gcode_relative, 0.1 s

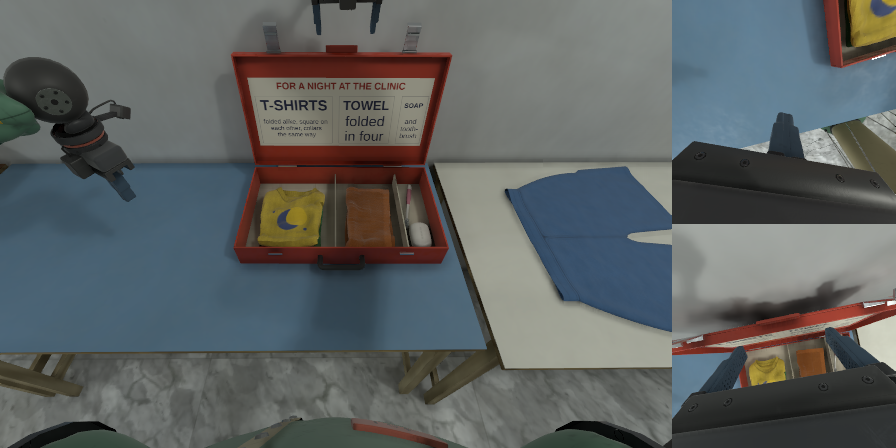R 896 -19 464, 45 -1 -89, 2 -100 2, 110. L 562 424 271, 0 0 -100, -50 -86 0, 0. Base. Head 0 50. Camera 140 5 687, 64 0 -77, 0 -100 0

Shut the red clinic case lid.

T1 G91 G1 X3.3 Y2.3 Z0.1 A0.1 B-0.3 C-0.2 S109.8
